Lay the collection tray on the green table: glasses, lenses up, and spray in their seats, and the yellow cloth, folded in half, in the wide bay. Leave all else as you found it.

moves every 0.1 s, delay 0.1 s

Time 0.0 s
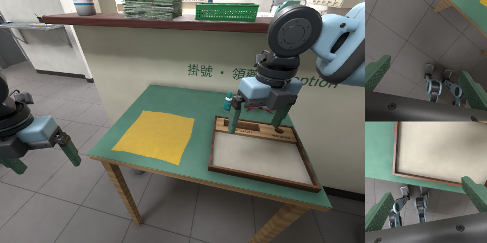C541 R545568323500600500599500516110e613525286 L422582304500600500599500516110e371537247 E490539

hold
B504501496
B513504485
B526508471
B539512458
B549514447
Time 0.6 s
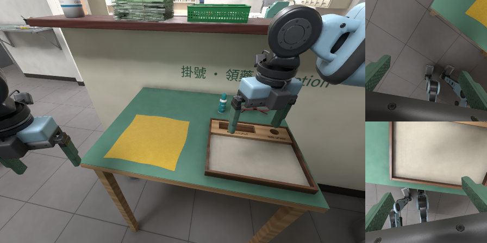C541 R545568323500600500599500516110e612525287 L422582304500600500599500516110e371538243 E490539

B555515439
B559516435
B560516435
B558515437
B551514444
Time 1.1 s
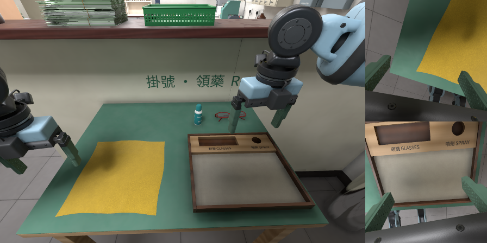C541 R545568323500600500599500516110e613525286 L422582304500600500599500516110e372537240 E490539

B541512454
B531509465
B518505479
hold
hold
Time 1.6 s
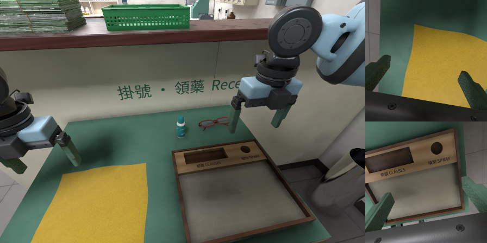C541 R545568323500600499599500516110e613525286 L422582304500600499599500516110e372537245 E490539

hold
hold
hold
hold
hold
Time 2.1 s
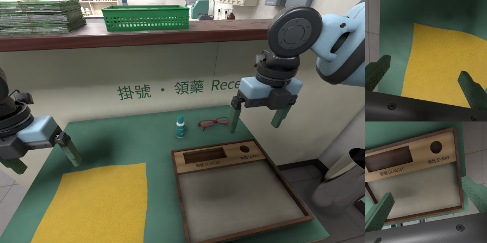C541 R545568323500600500599500516110e613525286 L422582304500600500599500516110e372537246 E490539

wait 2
E501504
E505520
E510542
E513554
E511547
hold
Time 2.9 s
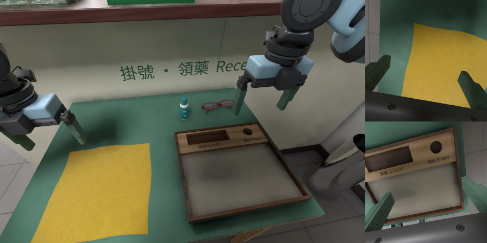C549 R548565323500600500599500513110e615522284 L425579308500600500599500513110e372534252 E492547

hold
hold
hold
hold
hold
R500500500500500500460
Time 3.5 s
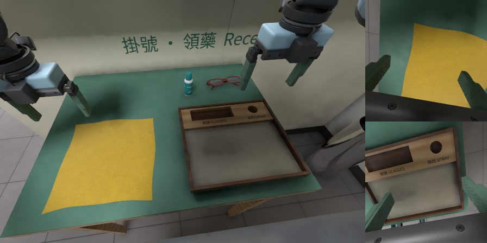C554 R550563323500600500599500511110e616520283 L427577311500600500599500511110e373532256 E493553

R500501502500498500460
R500502505500496500463
R500504509500492500500
R500506513500488500500
R499507517500484500500
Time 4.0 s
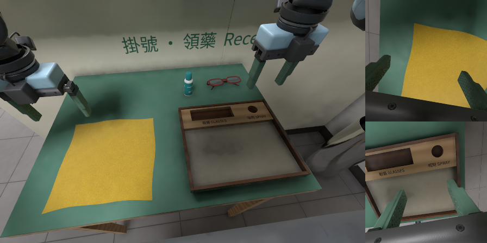C554 R550564326500600500598500520066e615521283 L427577311500600500599500511110e373532256 E493553

R499508519500482500500
R499509520500482500500
R500509520500482500500
R500508519501482500500
R500508519501482500500e492503506
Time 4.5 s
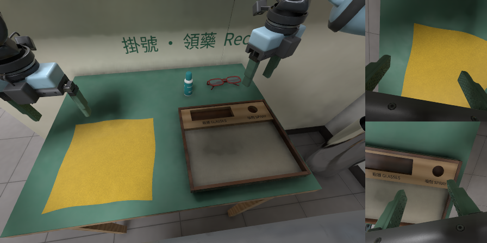C554 R550569336500600499586500551066e611524288 L427577311500600500599500511110e373532256 E493553

R499508520500481500500e488501508
R499509520500482500500
R499509520501482500500
R500508520501482500500
R500509519500482500500
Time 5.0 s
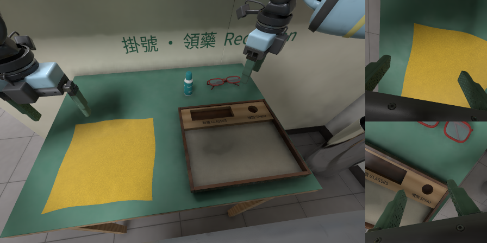C554 R550573347500600500564500577066e606526291 L427577311500600500599500511110e373532256 E493553

R500509519500482500500
R499509520500481499500
R499508520501482499500
R499509519501482500500
R500508519500482500500
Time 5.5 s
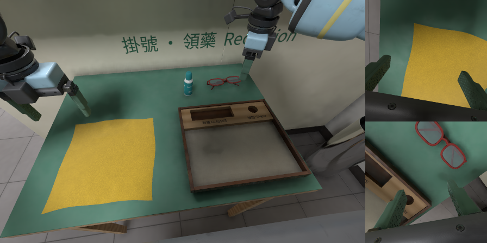C554 R550578357500600500534500594066e598529296 L427577311500600500599500511110e373532256 E493553

R500508520500482500500e483501506
R499509520500482500500
R499509520501481500500
R500509519501482500500
R500501502500499500500
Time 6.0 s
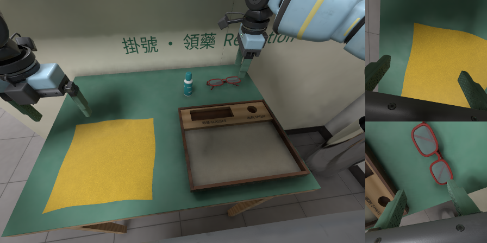C554 R549582366500600499508501600066e589532300 L427577311500600500599500510110e373533256 E493553

hold
R500500501
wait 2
R500503501500500500500
R500507501500498500500
R500514502500495500500
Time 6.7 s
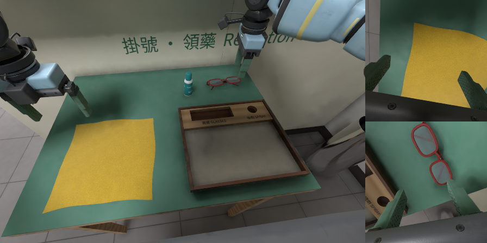C554 R549582366500600500507500600066e589532300 L427577311500600500599500511110e373532256 E493553

R500517504501492500492
R500518509501489500500
R501518514500488500500
R501518516500489500500
R500517514500491500500
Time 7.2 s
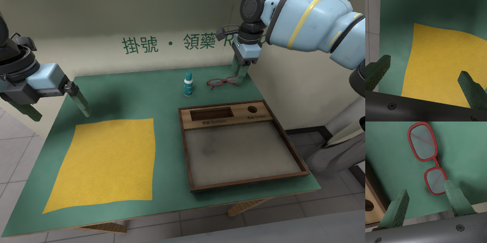C554 R549591370500600500491500600058e586537301 L427577311500600500599500511110e373532256 E493553

R500516509500494500500
R500513504500497500500
R500509501
R500505501
R500503500
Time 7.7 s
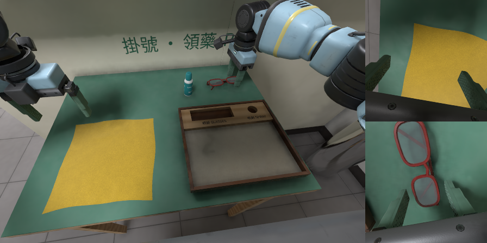C554 R550599374500600500481500598058e580541302 L427577311500600500599500511110e373532256 E493553

R500501500
hold
hold
R500500500500500500497
hold
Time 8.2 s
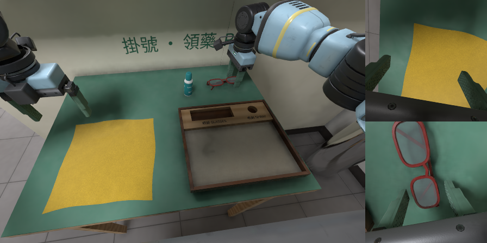C554 R550599374500600500481500598056e580541302 L427577311500600500599500511110e373532256 E493553

R500500500500500500497
hold
R500500500500500500497
hold
R500500500500500500497
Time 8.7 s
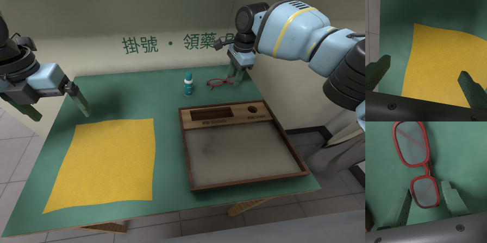C554 R550599374500600500481500598049e579541302 L427577311500600500599500511110e373532256 E493553

hold
R500500500500500500497
hold
R500500500500500500497
hold
R500500500500500500497
R500497500
